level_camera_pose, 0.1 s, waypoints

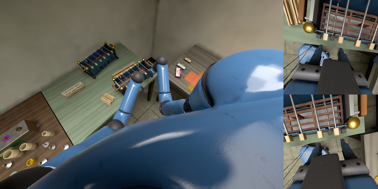R 82 689 527, -23 95 21, 73 3 69, 64. L -76 679 386, -23 95 22, 73 2 68, 53. Base. Camera 810, 0 90 43, 100 0 0
R521672382477595521573503569064 L481670347477595522573502568053 B500500500

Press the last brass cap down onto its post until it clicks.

R523662382477595521573503568094 L476662342477595521573503568093
